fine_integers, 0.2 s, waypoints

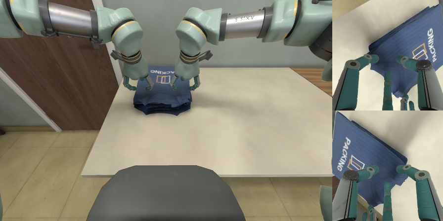R 566 -73 938, 37 0 -93, -93 1 -37, 46, tips 0 -31 147, 27 16 147, -27 15 146. L 566 104 938, 38 0 -93, 93 -2 38, 46, tips 0 31 147, 27 -16 147, -27 -15 146. Base. Head 0 45. Camera 107 0 1245, 70 0 -71, 0 -100 0
56609,-7336,93787,-20003,20233,-3911,4593,0,-3099,14650,2680,1566,14679,-2683,1527,14624,56623,10434,93788,20266,19899,3944,4589,0,3067,14668,2719,-1599,14678,-2661,-1516,14647,0,0,0,-17,7860

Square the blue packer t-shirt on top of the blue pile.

56320,-7321,93359,-20011,20231,-3909,2750,0,-2199,14650,1980,1166,14679,-1983,1127,14624,56335,10545,93359,20269,19895,3948,3344,0,2867,14568,2419,-1399,14578,-2361,-1316,14547,10,15,6,-9,7860
